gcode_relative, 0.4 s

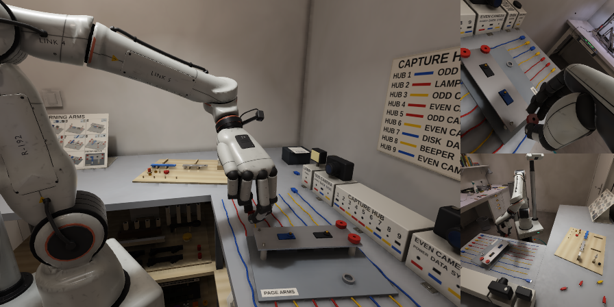R 364 -226 110, 1 2 -100, -35 -94 -2, 15, tips 22 47 176, 34 84 178, 9 83 178, -15 61 79, -31 59 72. Base. Camera -17 -500 380, 71 65 -27, 67 -74 0

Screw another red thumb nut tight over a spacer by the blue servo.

G91 G1 X-17.9 Y-28.1 Z-23.7 A-0.2 B0.0 C-7.1 S0.1
